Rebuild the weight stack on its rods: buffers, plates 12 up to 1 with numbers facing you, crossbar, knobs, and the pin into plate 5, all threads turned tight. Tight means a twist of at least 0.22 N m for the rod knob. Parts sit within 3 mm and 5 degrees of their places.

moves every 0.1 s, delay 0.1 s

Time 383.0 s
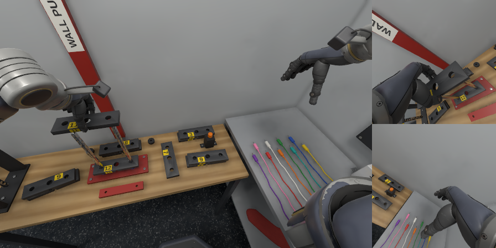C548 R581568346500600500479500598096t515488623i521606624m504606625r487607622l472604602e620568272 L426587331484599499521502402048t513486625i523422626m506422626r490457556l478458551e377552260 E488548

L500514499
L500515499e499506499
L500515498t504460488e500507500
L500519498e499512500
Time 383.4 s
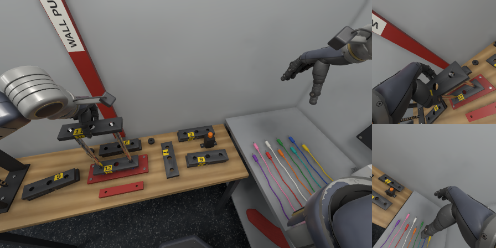C548 R581568346500600500479500598096t515488623i521606624m504606625r487607622l472604602e620567272 L426595331484599498522502402048t513486625i523422626m506422626r490457556l478458551e376555260 E488548

L500526498e500512500
L500534498e499515500
L500539499e501521500
L500540499501499500500e501522500
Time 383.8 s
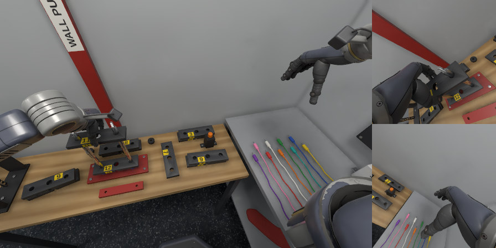C548 R581568346500600500479500598096t515488623i521606624m504606625r487607622l472604602e620567272 L426609331484599498522502402048t513486625i523422626m506422626r490457556l478458551e376563259 E488548

L500541498e503524500
L500541498e503523499
L500541498e504523499
L500540498e504521499
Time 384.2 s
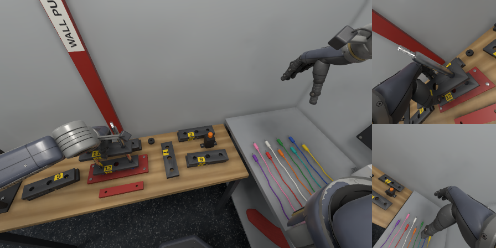C548 R581568346500600500479500598096t515488623i521606624m504606625r487607622l472604602e620568272 L426627331485599499522502403048t513486625i523422626m506422626r490457556l478458551e377572258 E488548

L500537498500500500500e505519500
L500529498e504515500
L500520498e504512500
L500512499e503507501
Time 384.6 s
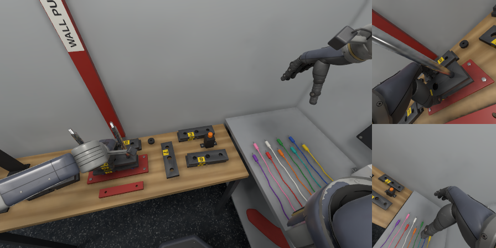C548 R581568346500600500479500598096t515488623i521606624m504606625r487607622l472604602e620568272 L426645331484599498522502402048t513486625i523422626m506422626r490457556l478458551e379582257 E488548

L500507499
L500502499
hold
hold
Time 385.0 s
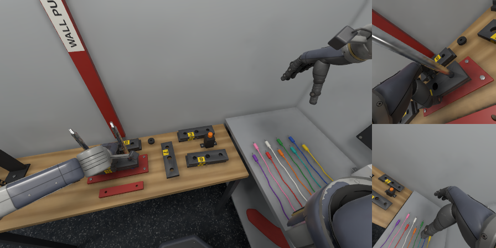C548 R581568346500600500479500598096t515488623i521606624m504606625r487607622l472604602e620568272 L426649332484599499522502403048t513486625i523422626m506422626r490457556l478458551e379583258 E488548

hold
L500501498t502479496i499510498m500511497
Lt500499500i500500501m500501500
Lt500501500i500498500m500499500
Lt500502500i500498500m500498500
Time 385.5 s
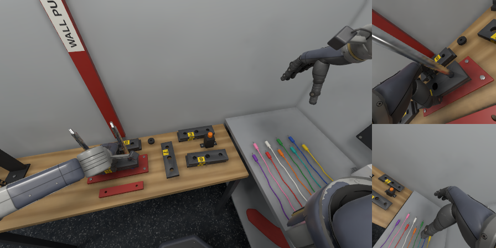C548 R581568346500600500479500598096t515488623i521606624m504606625r487607622l472604602e620568272 L426649332484599499522503403050t513487624i523421626m506421626r490457556l478458551e379583258 E488548

Lt500503500i500497500m500497500
Lt501508500i500493500m500493500r500501502l500501501
Lt501509500i500490500m500490500r500502506l501502505
Lt502505499i500495499m500495499r500501504l500501503
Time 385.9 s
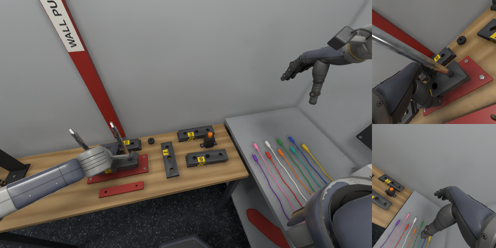C548 R581568346500600500479500598096t515488623i521606624m504606625r487607622l472604602e620568272 L426649331484599499522502403063t513493625i523415626m506414626r490458557l478459552e379583258 E488548

Ll501502503
Lt501499500r500502503l501502503
L500494499r500502504
L500484498
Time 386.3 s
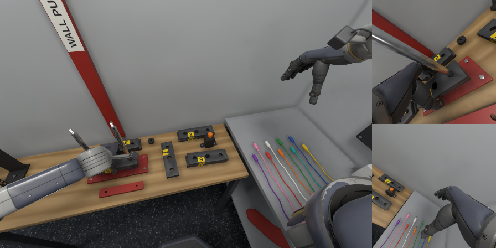C548 R581568346500600500479500598096t515488623i521606624m504606625r487607622l472604602e620568272 L426649331484599498522502403069t515496624i523411625m506411625r490460561l479461556e379583258 E488548

L502480489t500499500r500500502l500500502
L506484475e494492491
L509491461r500499501e494497485
L510496451r500499501l500499501e495502480
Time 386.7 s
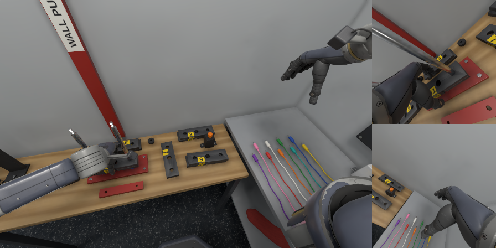C548 R581568346500600500479500598096t515488623i521606624m504606625r487607622l472604602e620568272 L427642326484599499522502403068t515495624i523411625m506411625r490461565l479462559e377580255 E488548

L514500453r500499501e497505485
L520501462
L529502481500500498500
L537503505500500497500
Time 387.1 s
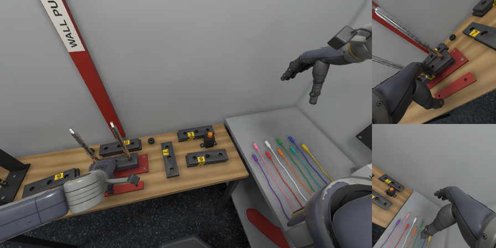C548 R581568346500600500479500598096t515488623i521606624m504606625r487607622l472604602e620568273 L436642307485599499522503403068t515495624i523411625m506411625r490460566l478461560e377585252 E488548

L542504522500501497500e528523544
L543504530500501497500e532519545
L542503532501500496500e534515541
L542502532501500496500e534512536
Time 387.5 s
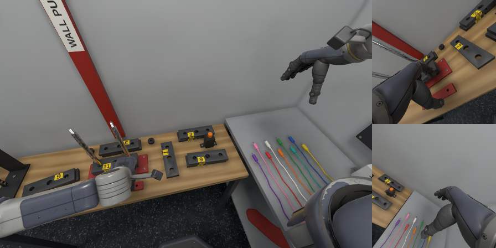C548 R581568346500600500479500598096t515488623i521606624m504606625r487607622l472604602e620568272 L454644316490599500522502402068t515495624i523411625m506411625r490460566l478461560e391594270 E488548

L542502531501501496500e535508533
L541503531502501496500e535505529
L541503532502501496500e535502527
L541503533502501496500e536500525
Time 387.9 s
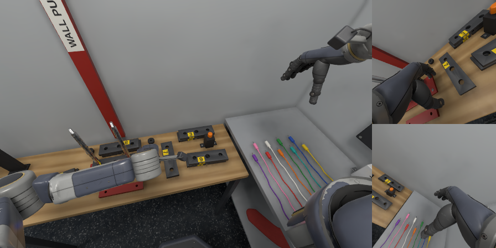C548 R581568346500600500479500598096t515488623i521606624m504606625r487607622l472604602e620568272 L473645331495600501521502402068t515495624i523411625m506411625r490460566l478461560e407597284 E488548

L541503533502500496500e537499522
L541502532502500496500e538497520
L541502532502501496500e538496518
L540502533502501496500e539495516
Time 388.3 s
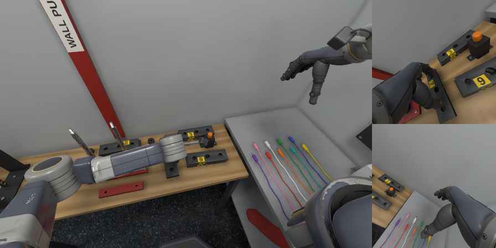C548 R581568346500600500479500598096t515488623i521606624m504606625r487607622l472604602e620568272 L492647345501600502521502402068t515495624i523411625m506411625r490460566l478461560e425596294 E488548

L539502535502500496500e540493513
L537502537502500495500e541491511
L529501541503501494500e536490508
L516500546503501494500e528491505
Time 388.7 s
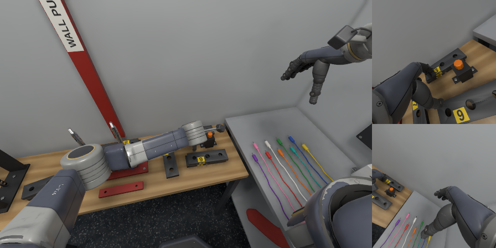C548 R581568346500600500479500598096t515488623i521606624m504606625r487607622l472604602e619567272 L508648359506600503520501402068t515495624i523411625m506411625r490460566l478461560e439593298 E488548

L504499542503501494500e520492504
L497498532503500495500
L494497520502500497500
hold
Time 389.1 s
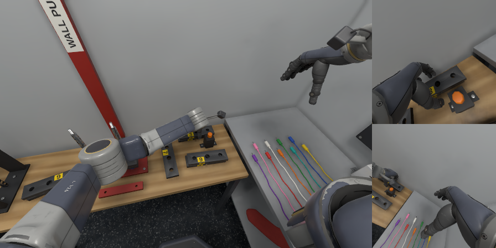C548 R581568346500600500479500598096t515488623i521606624m504606625r487607622l472604602e619568272 L513649377514599505520502402068t515495624i523411625m506411625r490460566l478461560e448590299 E488548

L498498501
hold
hold
hold
hold
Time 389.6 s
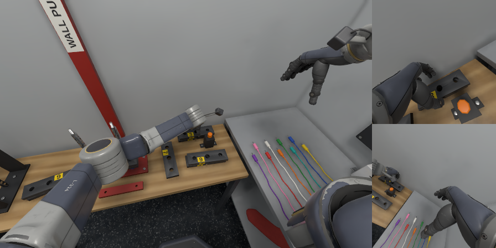C548 R581568346500600500479500598096t515488623i521606624m504606625r487607622l472604602e619568272 L512649378515599505519503402068t515495624i523411625m506411625r490460566l478461560e448590299 E488548

hold
L498499499
hold
L499499499
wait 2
L500504499t500499500i500501500m500501500
